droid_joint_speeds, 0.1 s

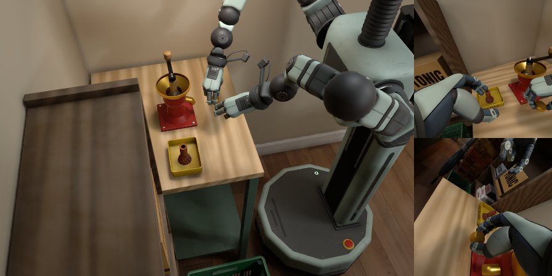R joints 144 26 6 124 -11 -6 -70, 439 -154 915, 1 0 -100, 52 85 0, 20, tips 13 21 104, 20 54 105, 5 54 105, -8 35 47. L joints 136 19 65 135 54 24 49, 433 -9 1024, 14 -55 -82, -97 -23 -1, 42, tips 13 -12 104, 20 -66 105, 5 -66 105, -9 -34 55. Torso joints 700. Base. Camera 623 716 1833, -11 -61 -78, -98 20 -2

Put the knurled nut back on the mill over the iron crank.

[0.48, -0.02, 0.02, -0.34, -0.04, -1.01, -0.05, 0.93, 0.000, 0.000, 0.000, 0.000, 0.000, 0.000, 0.000, 0.000, 0.000, 0.000, 0.000, 0.000, -0.01, 0.01, 0.00, -0.01, -0.01, 0.00, -0.01, 0.48, 0.000, 0.000, 0.000, 0.000, 0.000, 0.000, 0.000, 0.000, 0.000, 0.000, 0.000, 0.000, 0.000, 0.000, 0.000, 0.00]
